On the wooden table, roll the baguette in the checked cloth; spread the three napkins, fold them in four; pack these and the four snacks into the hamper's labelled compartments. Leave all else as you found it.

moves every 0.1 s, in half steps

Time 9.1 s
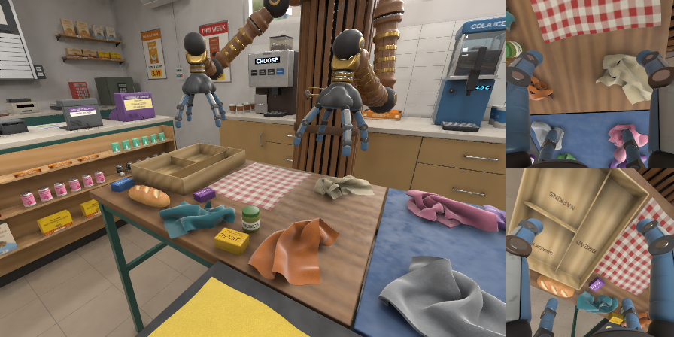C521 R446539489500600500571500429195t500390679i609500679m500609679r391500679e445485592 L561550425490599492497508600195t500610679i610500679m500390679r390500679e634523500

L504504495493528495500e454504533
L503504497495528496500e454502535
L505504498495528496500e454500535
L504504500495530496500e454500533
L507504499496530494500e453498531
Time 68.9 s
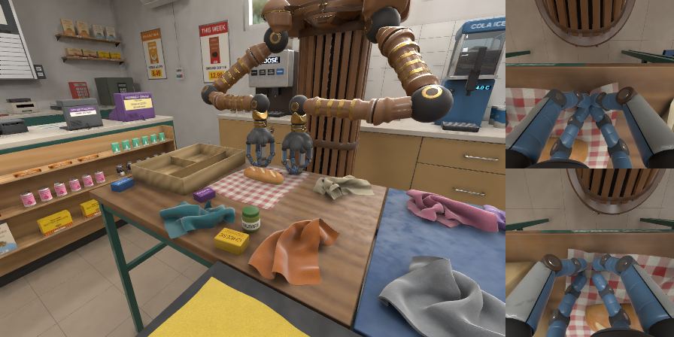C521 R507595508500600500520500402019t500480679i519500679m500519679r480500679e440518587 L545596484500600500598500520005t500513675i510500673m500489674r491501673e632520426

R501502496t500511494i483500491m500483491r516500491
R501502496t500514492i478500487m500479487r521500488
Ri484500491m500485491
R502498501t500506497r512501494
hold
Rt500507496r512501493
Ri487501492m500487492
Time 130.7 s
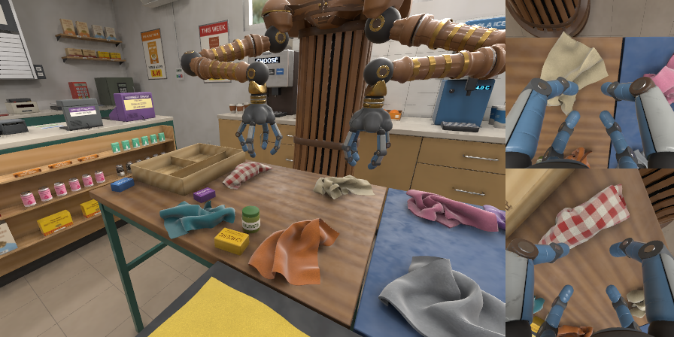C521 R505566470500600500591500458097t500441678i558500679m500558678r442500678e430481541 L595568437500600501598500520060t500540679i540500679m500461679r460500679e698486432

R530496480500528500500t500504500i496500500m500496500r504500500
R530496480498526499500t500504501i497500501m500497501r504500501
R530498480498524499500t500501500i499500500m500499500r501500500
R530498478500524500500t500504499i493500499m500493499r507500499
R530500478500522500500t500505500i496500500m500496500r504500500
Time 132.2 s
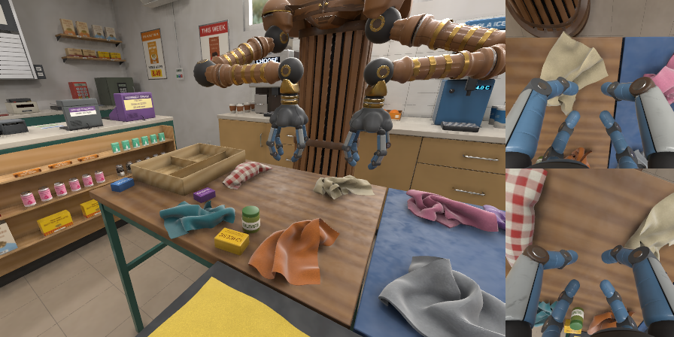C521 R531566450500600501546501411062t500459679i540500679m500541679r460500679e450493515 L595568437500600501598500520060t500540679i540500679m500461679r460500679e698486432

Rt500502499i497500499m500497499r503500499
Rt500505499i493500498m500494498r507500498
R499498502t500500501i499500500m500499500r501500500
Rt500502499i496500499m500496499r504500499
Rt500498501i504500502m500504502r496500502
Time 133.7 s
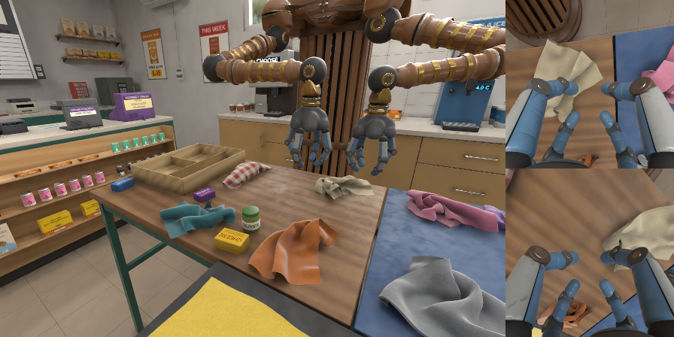C521 R546567436500600501578501438058t500461679i539500679m500539679r461500679e463489500 L599574436500600500600500505060t500540679i540500679m500461679r460500679e701484434

R533506477498468499500 L511512500499510502500
R532506479498470499500t500501500i499500500m500499500r501500500e533488470 L510512502500510500500
R530508480498470499500t500503499i496500499m500496499r504500499 L508512501500510500500
R530508480498468499500t500501500i499500500m500499500r501500500 L509512499500510500500
R529508481498468499500 L511512500498510499500
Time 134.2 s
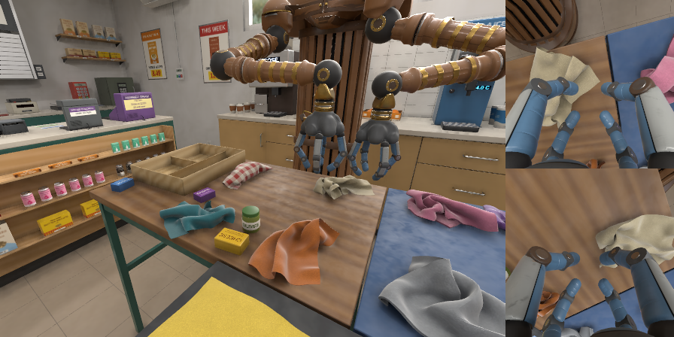C521 R555569429500600500594500465054t500463678i537500678m500537678r463500678e472487493 L602578435500600500600500495060t500540679i540500679m500461679r460500679e703483435

R529508481498470499500 L511512500498510499500
R528512483498470499500t500503499i496500499m500496499r504500499 L511512500500510500500
R528516485500470500500t500502500i499500500m500499500r501500500 L509512499500510500500
R525524486500470500500t500502499i497500499m500497499r503500499e535500482 L508512501500510500500
R523532486498470499500t500500501i500500501m500500501r500500501e532502485 L508512501500510500500
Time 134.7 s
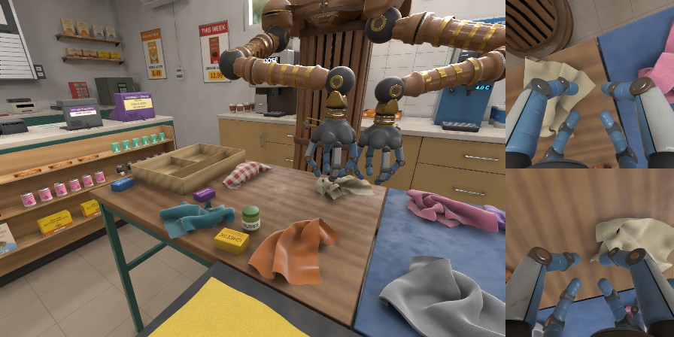C521 R563575424500600501600500494050t500465678i535500678m500535678r465500678e481486487 L605582434500600500599500485060t500540679i540500679m500461679r460500679e704482436

R522532489498472499500t500501499i497500499m500498499r502500499 L509510499500510500500
R518528492498476499500t500504499i493500498m500494498r507500498 L508508501500508500500
R510520496498484499500t500500501i501500501m500500501r500500501 L506504502
R504512500498490499500t500499501i503500501 L501502503500504500500
R504504501 L499500502
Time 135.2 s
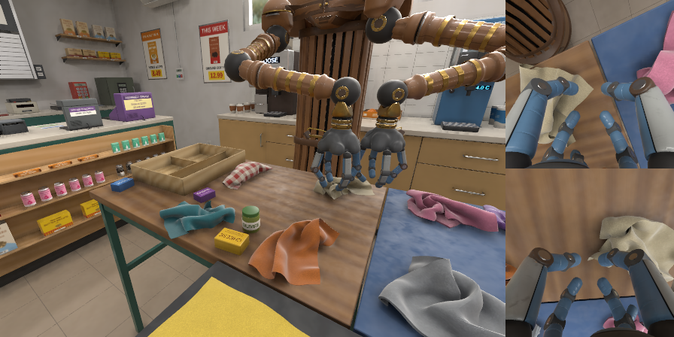C521 R566581422500600500599500511049t500466679i534500679m500534679r466500679e486488485 L606584434500600501598500479060t500540679i540500679m500461679r460500679e705481436

Rr498500500 L499498502498500499500
Rm500501500 L501498503
hold
hold
hold
R499502504 L499506504
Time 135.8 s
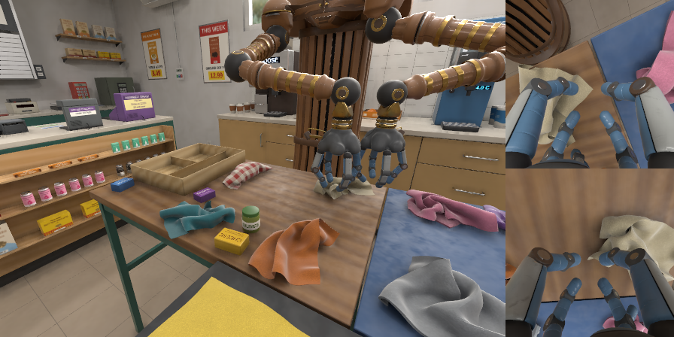C521 R566581422500600500599500511050t500465679i535500679m500535679r465500679e486488485 L607584434500600500598500480060t500540679i540500679m500461679r460500679e705481436

R500504504 L499516504
R500510504 L499528502
R501516503 L499538502
R500520504 L499538502
R500520504 L499528504
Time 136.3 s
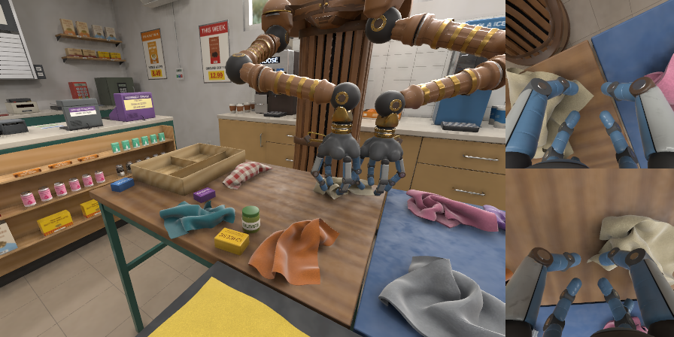C521 R567585422500600500599500511050t500465679i535500679m500535679r465500679e487491486 L607592434500600500598500480060t500540679i540500679m500461679r460500679e704486437

R500522504 L499518502
R500522504 L501512503
R500520504 L501508503
R501516503 L499504502
R501512503e510500496 L499504502
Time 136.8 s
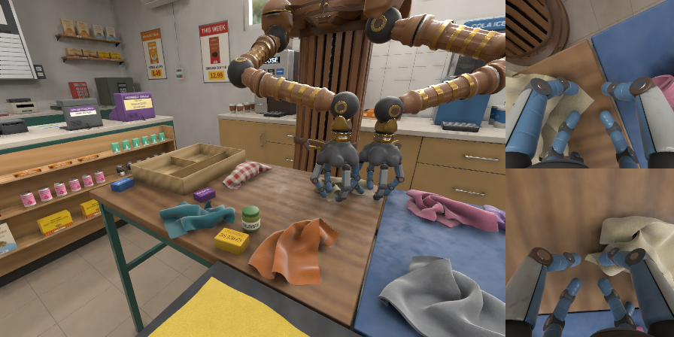C521 R567591422500600500599500511050t500465679i535500679m500535679r465500679e489494487 L606596434500600500598500480060t500540679i540500679m500461679r460500679e703488437

R501506503e509498495 Lr500499500
R499502502
Lm500499500
Lr500499500
hold
Rt500502500i498500500m500498500r502500500 Lt500497500i498500501m500502500r502499500
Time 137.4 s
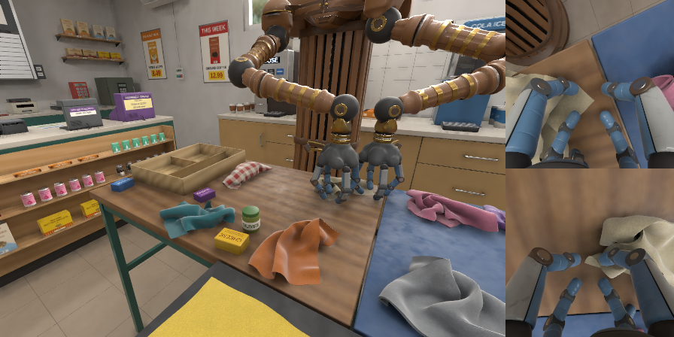C521 R567593422500600500599500511050t500465679i535500679m500535679r465500679e489494486 L606596434500600500598500480060t500540679i540500678m500461679r460500679e703488437

Rt500503499i495500498m500494498r505500498 L499502504t500496499i496500499m500505499r505499499
Rt500502500i499500500m500498500r502500500 L498502506t500490496i487500495m500514495r514500495
Rt500501500i499500500m500498499r501500500 L498502506t500485494i480500492m500521491r522500491
Rt500505498i493500498m500493497r507500498 L498500506i482500492m500519491r519500491
Rt500503501i497500501m500497501r503500501 L498498506t500492497i488500495m500512495r512500495
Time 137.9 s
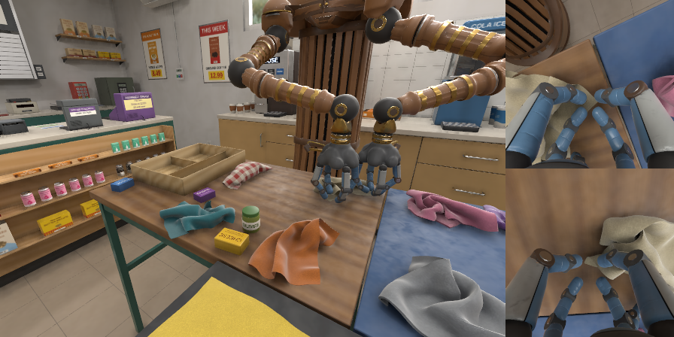C521 R567593422500600500599500511038t500470677i529500677m500528677r471500677e489494486 L606596434500600500598500480022t500524673i519500671m500482670r482500670e703488437

Rt500503501i497500501r503500501 L498498506t500509506i512500508m500487508r488500508
Rt500502502i499500502m500499502r501500502 L497498507t500511506i515500509m500484509r484500509
Rt500503499i496500499m500496499r504500499 Lt500504503i507500505m500493505r493500505
Rt500502500i498500500m500497500r502500500 L498500506t500494497i491500496m500509496r509500496
Rt500503499i497500499m500497499r503500499 L498500506t500492497m500512496r512500495
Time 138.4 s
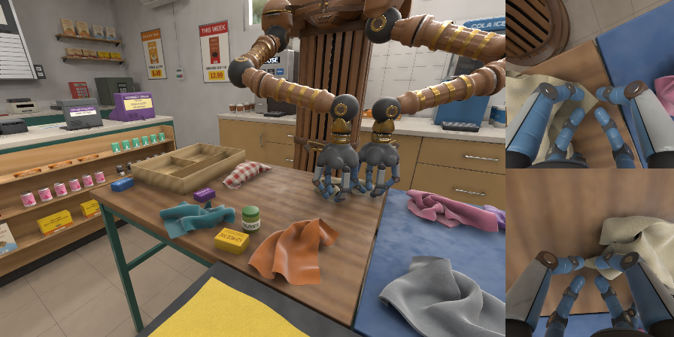C521 R567593422500600500599500511032t500474679i527500678m500526679r474500679e489494486 L605596435500600500598500480030t500526676i524500675m500477675r477500675e703489437

Rt500506497i492500496m500492496r509500496 L495500507t500490496i486500493m500514493r514500493
Rt500504500i496500500m500496500r504500500 Lt500495499i492500497m500508497r508500497
Rt500503501r502500501 L497498507t500505504i507500506m500493506r493500506
Ri500500502m500500502r500500502 Lt500503505i509500508m500491508r491500508
Rt500503501i497500501m500498501r503500501 L498498506t500502504i506500506m500494506r494500506
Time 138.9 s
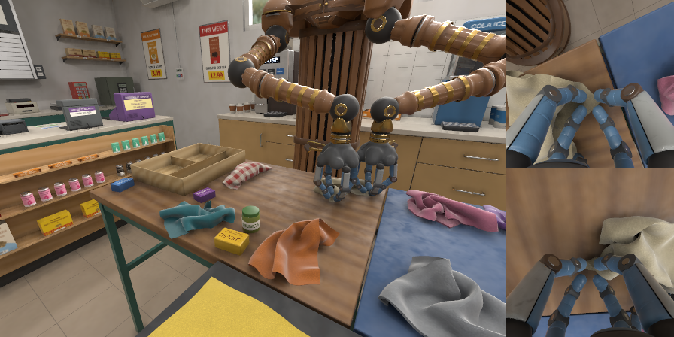C521 R567593422500600500599500511023t500479679i522500678m500521679r478500679e489494486 L605596436500600500598500480024t500523678i522500677m500479677r478500678e702489437

Rt500503498i496500498m500496498r504500498 L498500506t500499502i500500502m500501502r501500502
Rt500508496i489500494m500489494r511500494 L497502507t500496500i497500501m500503501r504500500
Rt500502500i497500500m500497500r502500500 L497502507t500495500i497500501m500503501r505500500
Rt500503499i496500498m500496498r504500498 Lt500497500i499500500m500499500r501500500
Rt500497502i505500503m500505503r495500503 L499502504t500495497i493499496m500508496r509500495
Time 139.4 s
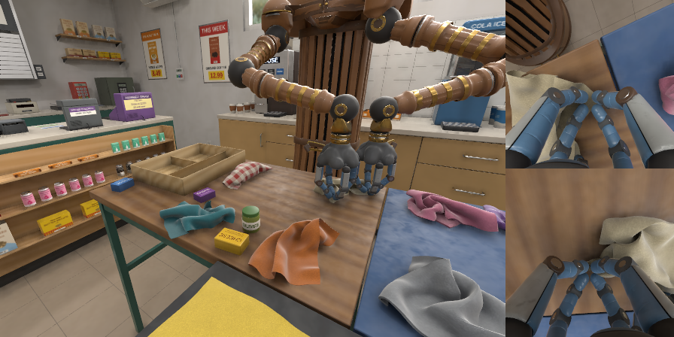C521 R567593422500600500599500511010t500485677i515500676m500514676r485500676e489494486 L604596437500600500598500480016t500519679i518501678m500483678r482500679e702490437

Rt500502501i499500502m500499502r501500502 Lt500489494i484499491m500516491r517500490
Rt500501502i501500503m500500503r500500503 Lt500486492i480500488m500521488r521500487
Rt500503501i497500501m500497501r503500501 Lt500490495i485500492m500515491r515500492
Rt500504500i495500500m500495500r505500500 Lt500493496
Rt500505500i495500500m500494500r505500500
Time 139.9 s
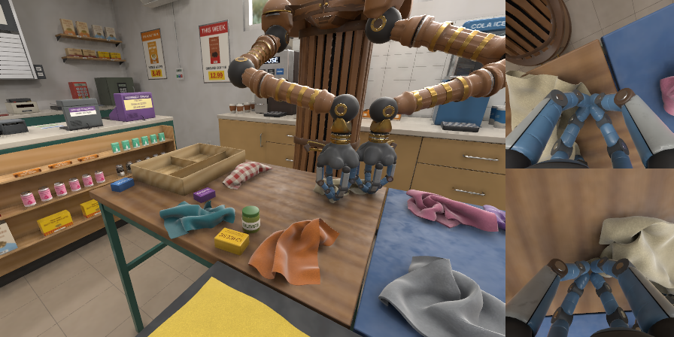C521 R567593422500600500599500511006t500487679i514500679m500513679r486500679e489494486 L604596437500600500598500480002t500512675i510501674m500490675r490501674e702490437

Rt500505500i495500500m500494500r505500500 Lt500492495m500514492
Rt500505499i494500499m500493499r506500499
Rt500507499i493500499m500491501r508500500
Rt500507499i491500500m500490499r509500500 Lr514499491
Rt500508500i490500500r511500499 Lm500514491
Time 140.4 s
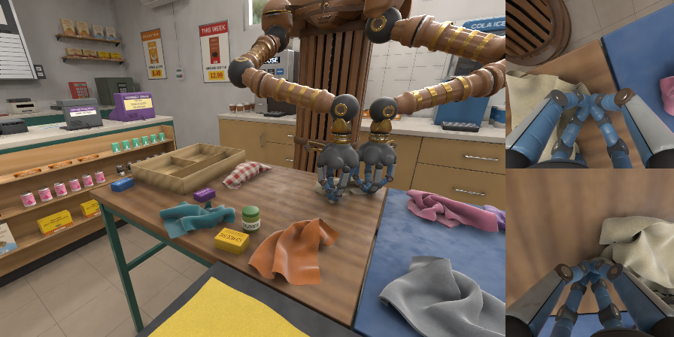C521 R567593422500600500599500511001t500490682i512500683m500510684r488500684e489494486 L604596437500600500598500480002t500512675i510501675m500490675r490501675e702490437

Rt500509498i489499498
Rt500513493i483501492m500484493r518500492
Rt500519488i473501485m500476487r527501486
Rt500524485i466501480m500468481r535501480
Rt500523486
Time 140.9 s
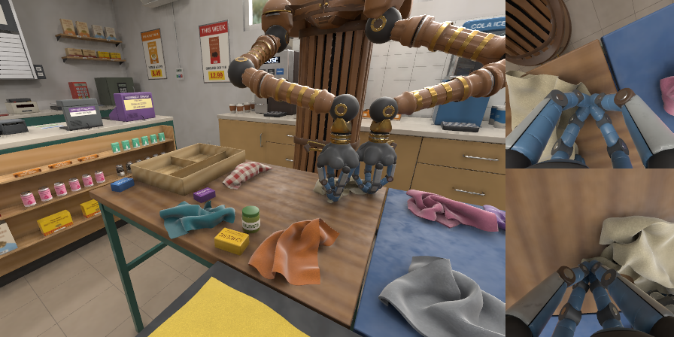C521 R567593422500600500599500511000t500491682i511499684m500507683r489500684e489494486 L604596437500600500598500480002t500512675i510501675m500490675r490501675e702490437

hold
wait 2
R499484504
R499470504t500522487i468501481m500470482
R499468502t500509492i481501488m500483490r520501489
R499476502t500488498i507501496m500511498r492501496
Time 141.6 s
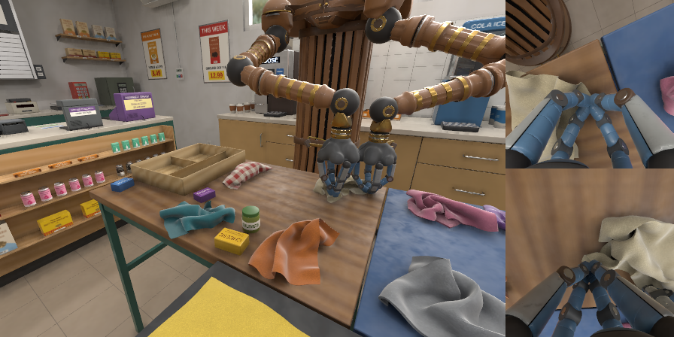C521 R567588422500600500599500511000t500490682i511499684m500508683r489499684e488492486 L604596437500600500598500480002t500512675i510501675m500490675r490501675e702490437

R501486503t500475498i526501497m500529498r474501497
Rt500473499i528502497m499531499r471501498
Rt500481499i523501498m500525499r476500498
hold
R499498504
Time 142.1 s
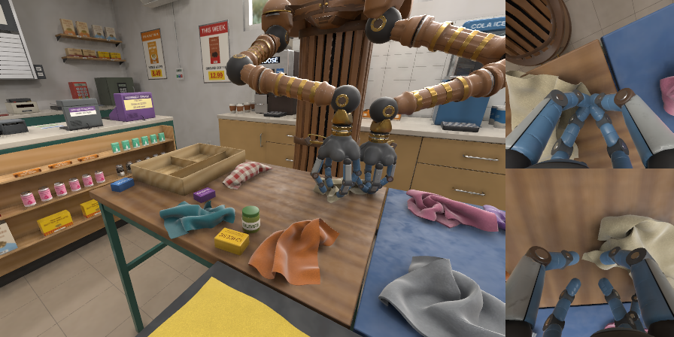C521 R567586422500600500599500511057t500461679i538500679m500538679r462500679e488491486 L604596437500600500598500480002t500512675i510501675m500490675r490501675e702490437

Rt500499500
hold
hold
R499502502r501500500
R497508503500498500500t500502500i498500500m500498500r502500500
R496518505t500504499i495500499m500494498r505500499
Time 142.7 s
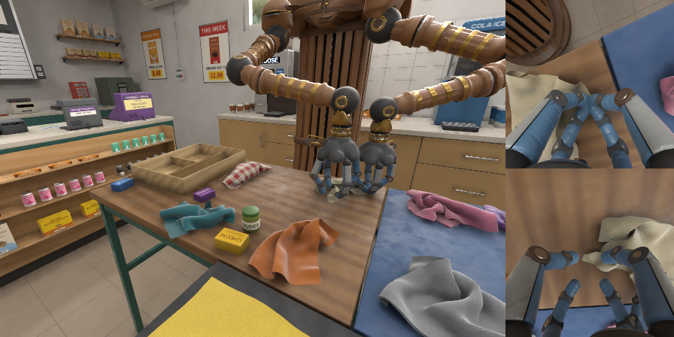C521 R567588422500600500599500512057t500461679i539500679m500538679r461500679e488492486 L604596437500600500598500480002t500512675i510501675m500490675r490501675e702490437

R496526505500498500500t500502500i498500500m500497500r502500500
R496526505500496500500t500502499i498500499m500496499r503500499
R495522502t500507497i491500496m500490496r510500496
R497518503497498501500t500502499i498500499m500497499r502500499e507504499
R499514504t500505498i492500497m500492496r508500497e508502497
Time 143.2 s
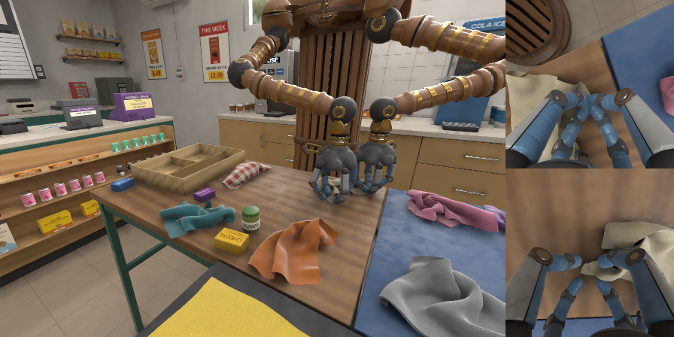C521 R566595423500600500599500514043t500467677i532500676m500530676r469500676e489495487 L604596437500600500598500480002t500512675i510501675m500490675r490501675e702490437

R500510504500498500500t500509497i487500495m500487495r512500495
R501506503t500510496i486500494m500486494r514500494
R499502502t500494503i508500504m500511504r491500504
hold
Ri513500506m500515506
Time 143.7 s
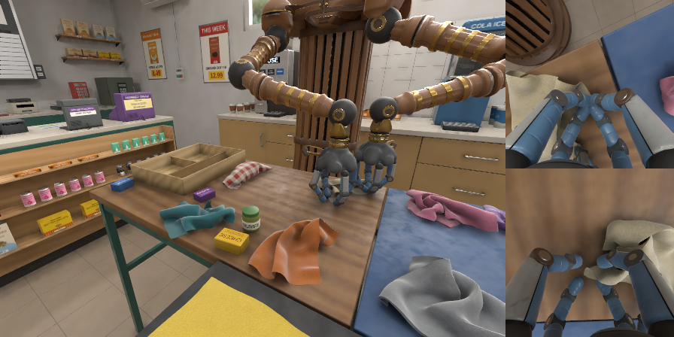C521 R566596423500600500599500515044t500468677i532500677m500532677r468500677e489495487 L604596437500600500598500480002t500512675i510501675m500490675r490501675e702490437

Rt500494502
Ri503500501m500504502r497500501
Rt500497501r498500501
Rt500501501i500500501m500501502r501500501
R500502504t500504499i493500498m500495499r506500498
R501502507t500510496i485500494m500486494r515500494
Rt500516493i478500490m500479490r522500490
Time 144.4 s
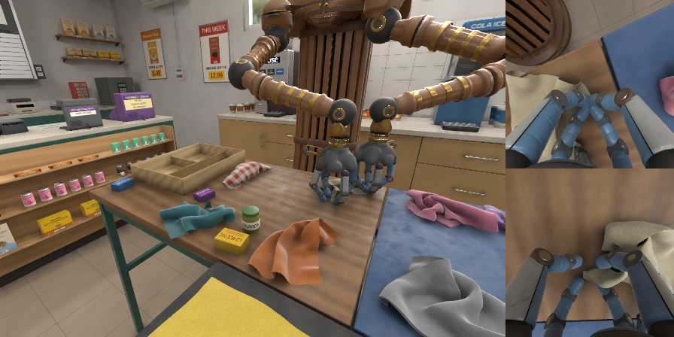C521 R566596423500600500599500515034t500472676i525500675m500525675r475500675e489495487 L604596437500600500598500480002t500512675i510501675m500490675r490501675e702490437

R502500505t500510496i486500494m500487494r514500494
R502498505t500506498i492500497m500492497r508500497
R501498507t500491506i513500508m500513508r487500508
Rt500494506i512500508m500511508r489500508
R502498505t500496503i505500504m500505504r495500504
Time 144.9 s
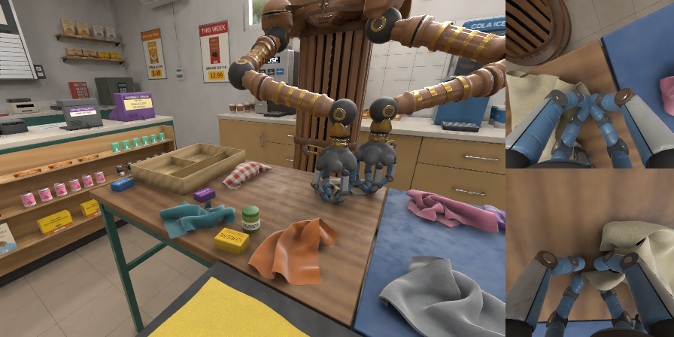C521 R567596424500600500599500515030t500475677i525500677m500524677r475500678e489496487 L604596437500600500598500480002t500512675i510501675m500490675r490501675e702490437

Rt500506497i488500495m500489495r511500495
R501500507t500512493i479500489m500481490r520500489
R501500507i483500491r517500491
R501498507t500504499i494500498m499494498r506500498
Rt500490507i513501508m500513508r486501508
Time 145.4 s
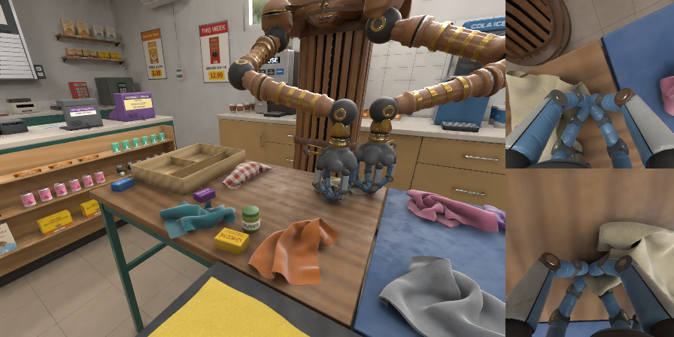C521 R567596425500600500599500515010t500483673i512498672m500513672r488499672e489496487 L604596437500600500598500480002t500512675i510501675m500490675r490501675e702490437

R500498504t500496506i513502507m500513507
R502498505t500497504
Rt500502502
Rt500501500i499500500m500501500r501500500
R500502504t500506497i490500496m500491496r510500496
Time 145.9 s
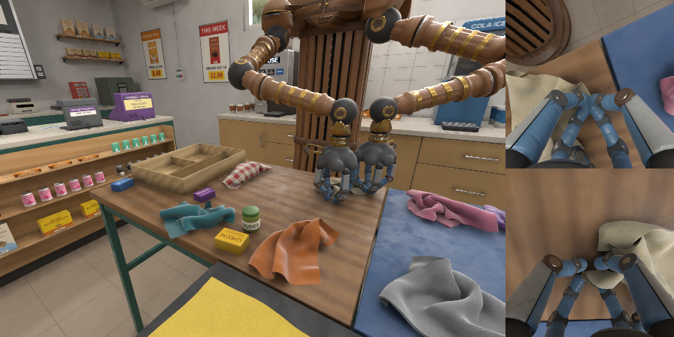C521 R567596425500600500599500515024t500480679i523500678m500524678r476500678e489496487 L604596437500600500598500480002t500512675i510501675m500490675r490501675e702490437

Rt500511494i481500491m500482492r519500491
Rt500513493i480500489m500480490r520500489
hold
Rr512500493
Rt500507496
Rm501489494
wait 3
Ri490502495
hold
hold
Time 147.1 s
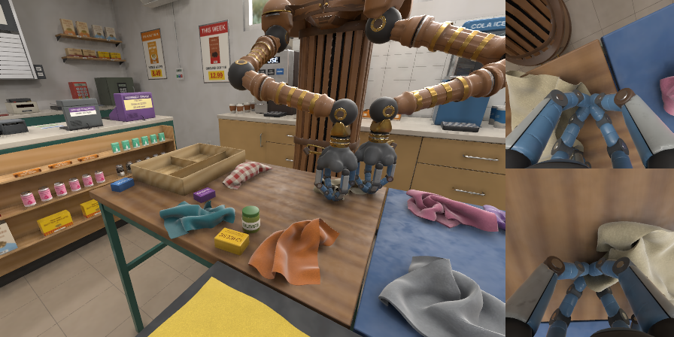C521 R568596426500600500599500515006t500488675i510498673m498513674r486500674e489496487 L604596437500600500598500480002t500512675i510501675m500490675r490501675e702490437

R499492504500502500500 L499494502
R499484504t500508496m502488493r513500493 L499486502
R497474503500502500500 L499476504500502500500
R496464505500504500500i490502494 L499468504
R493458506500506500500t500508495e488480497 L499462502500502500500
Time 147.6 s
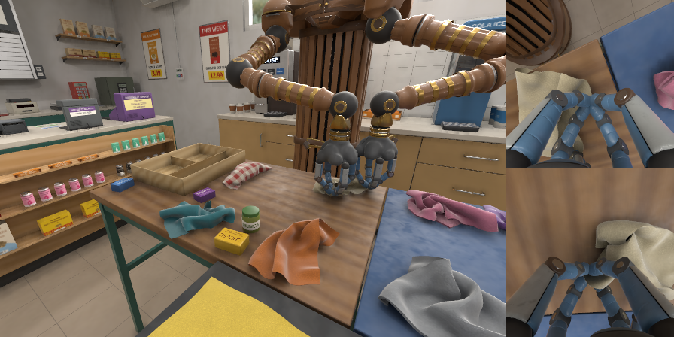C521 R567591426500600500599500513005t500488675i510498673m499513674r486500674e487494487 L604592437500600500598500479002t500512675i510501675m500490675r490501675e702487436

R491454507500506500500m501487493e486476497 L499458502500502500500
R491454507500506500500e486478498 L497456501500504500500
R490458509500506500500e485482500 L497458501
R486458509500508500500t500509495r513500492e482482501 L496460500500504500500
R484458513500510500500 L493460501500506500500
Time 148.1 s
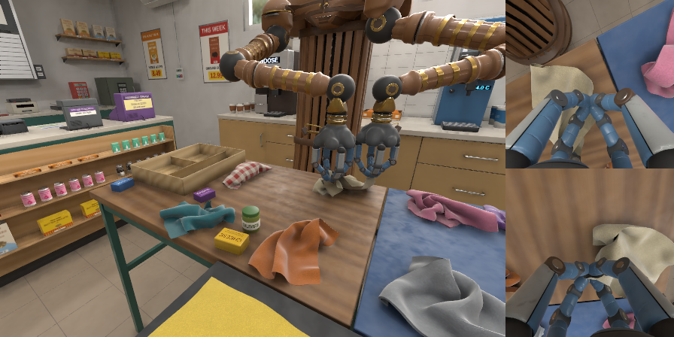C521 R564578428500600499600500505006t500488676i510499674m499513674r486500674e481488488 L603579437500600500597500475002t500512675i510501675m500490675r490501675e703480435

R479460515500512500500i489501493 L487460499500506500500
R476462516502512501500r514500492 L483460500500506500500
R474464517502512501500 L479460498500506500500
R472464521500512500500 L477462497501506498500e477472471
R470466522500512500500 L475462498501506498500t500504504i505499504m500496504r495499504e475474471
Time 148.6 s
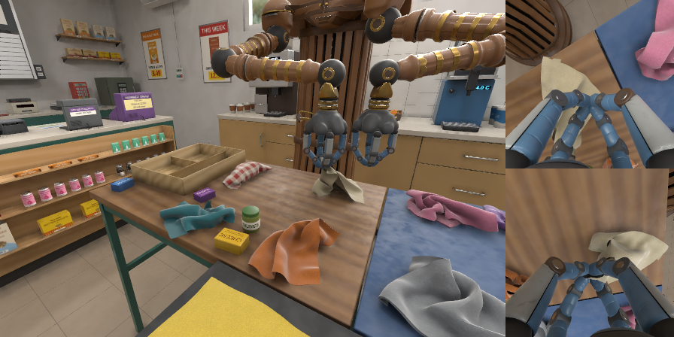C521 R557568432500600499600500493006t500488676i510499674m499513674r486500675e473484491 L598568435500600500595500470003t500512675i510501675m500490675r490501675e699473429

R468466521502512501500 L470462499500506500500t500502504i503499504m500498504r497499504
R467468523502512501500e471484514 L471464497500506500500t500500502i501499503r499499503
R469468524500512500500e467482517 L473466498500506500500t500496500i497500501m500504500r503499501
R467470523500512500500 L472468500500506500500t500495500i495500500m500506500r505500500
R478480517 L480478503500506500500t500495500i495500500r505500500
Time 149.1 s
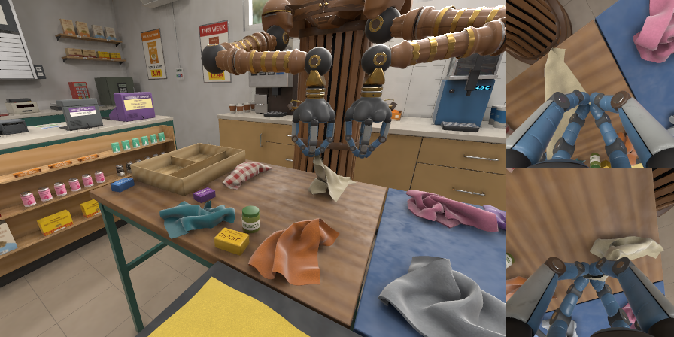C521 R548560438500600499598500482006t500488676i510499674m499513674r486500675e463480497 L591559435500600500593500464005t500512680i512500680m500488681r488500680e692469423

R493492508503502499500 Lt500494499i494500499m500506499r506500499
Lt500496498i494500497m500507496r506500497
Lt500494497i491500496m500510495r509500496
L499498504t500493497m500510495
R499498504 Li492500496r509500496
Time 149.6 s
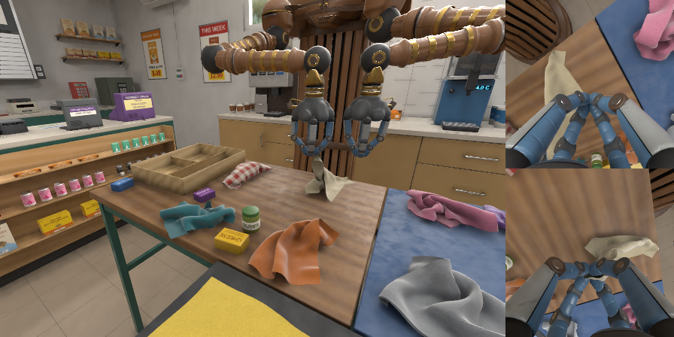C521 R548559438500600500598500482006t500488676i510499674m499513674r486500675e462480497 L590559435500600500593500463003t500511681i511500681m500489681r489500681e691468422

L499498504
Li491500495m500510495r509500495
Lt500494496i492500495m501510495
Lm501509495r508500495
Li492501496
Lr508499496
hold
Lt500494497
Lr508500496
Lt500495497r507500496
Li493501496m501508495
hold
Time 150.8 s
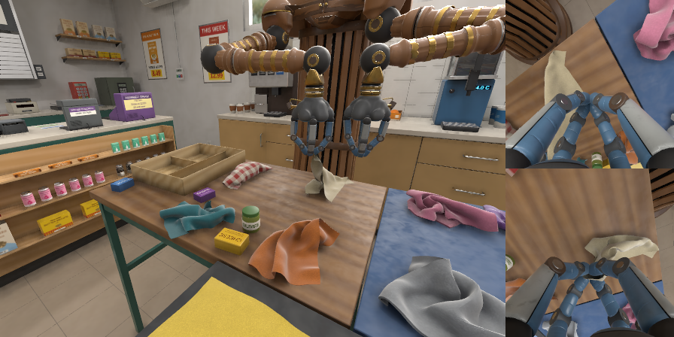C521 R548559438500600500598500482006t500488676i510499674m499513675r487500675e462480497 L590559435500600500593500463003t500512680i511501680m500489681r489500680e691468422

Lr507500496
Li493501496
Lm502508496
hold
Rm501486492 Lt500495497m501508496r506499496
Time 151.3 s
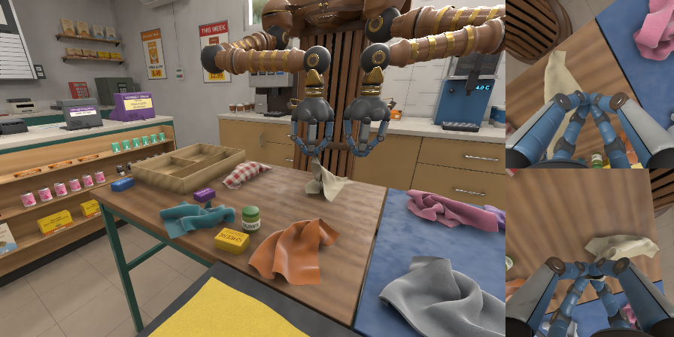C521 R548559438500600500598500482006t500488676i510499674m499513675r487500675e462480497 L590559435500600500593500463003t500512680i511501680m500489680r489500680e691468422

Li493502496
Lm501507496
hold
Li494501496
Lm501507496
Lt500496497
Lr506500497
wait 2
Lm501506496
hold
Li494501497
hold
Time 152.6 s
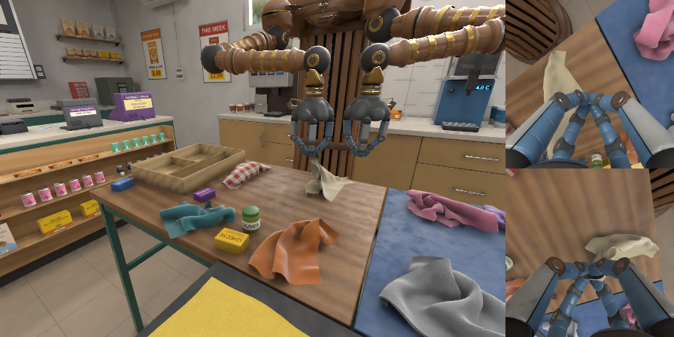C521 R548559438500600500598500482005t500488676i510499674m499513675r487500675e462480497 L590559435500600500593500463003t500512679i512501679m501489680r489501680e691468422

Lr505500497
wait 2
Li495501497
Lr505499497
Lt500499499i498500499m500501499r501499499
Lr501499500
hold
R499498504
R496500505498502499500 L497498501
R491502505 L496498500500502500500t500503499i504501499m500496499r496499499
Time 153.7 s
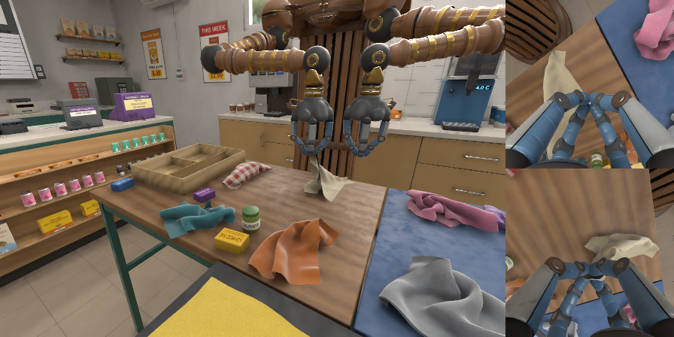C521 R548559438500600500598500481005t500488676i510499674m499513675r487500675e462481498 L590559435500600500593500463005t500513679i512501680m500488680r488500680e691468422

R487504506500504500500 L492498499
R484504507500506500500 L490500498500504500500t500505499i506501499m500494499r494499499
R482506508500508500500 L490500498t500503500i504500500m500496500r496500500
R482508508500508500500 L488500497498504499500t500504500i504500500m500496500r495500500
R482508508500506500500 L486502497498504499500t500502501i502499501r497500501
